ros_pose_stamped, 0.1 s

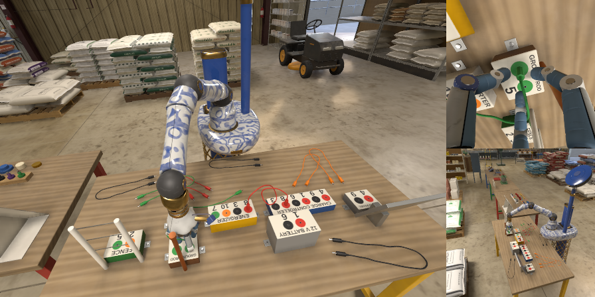R 631 -209 88, 5 0 -100, 71 -70 4, 36, tips 0 -25 146, 22 12 147, -25 14 147. Base. Camera 997 -111 714, -80 9 -60, 15 99 -6
pose: {position: {x: 0.6314, y: -0.2093, z: 0.0883}, orientation: {x: 0.923, y: 0.384, z: 0.025, w: 0.009}}
gripper: {position: 0.0360}
thumb: {thumb_x: 0.0000, thumb_y: -0.0247, thumb_z: 0.1463}
index: {index_x: 0.0216, index_y: 0.0124, index_z: 0.1469}
middle: {middle_x: -0.0245, middle_y: 0.0143, middle_z: 0.1467}
base: {forward: 0.0000, left: 0.0000, turn_left: 0.000}

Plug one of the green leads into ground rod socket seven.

pose: {position: {x: 0.6309, y: -0.2096, z: 0.1089}, orientation: {x: 0.922, y: 0.387, z: 0.025, w: 0.009}}
gripper: {position: 0.0346}
thumb: {thumb_x: 0.0000, thumb_y: -0.0248, thumb_z: 0.1463}
index: {index_x: 0.0214, index_y: 0.0123, index_z: 0.1470}
middle: {middle_x: -0.0225, middle_y: 0.0133, middle_z: 0.1472}
base: {forward: -0.0001, left: 0.0001, turn_left: 0.000}
